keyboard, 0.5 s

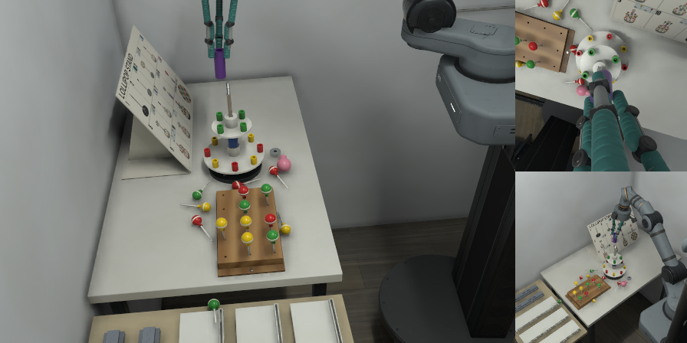R -117 559 1148, -9 98 -18, -90 0 44, 25. Base. Camera 906, -3 63 78, 100 4 0

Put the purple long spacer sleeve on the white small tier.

> d13 f7 s7 l2 x8
